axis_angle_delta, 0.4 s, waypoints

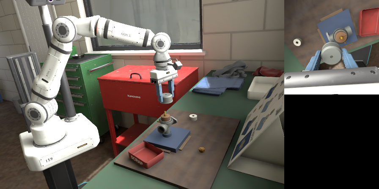R 449 433 1013, 1 -1 -100, 7 -100 1, 53. Base. Camera 1110 -85 1348, -80 49 -35, 56 82 -12

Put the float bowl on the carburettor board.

position: -5.0 6.5 -3.0; rotation: 0.29 0.71 -0.64 0.2; gripper: 4.3
base: 0.0 0.0 0.0
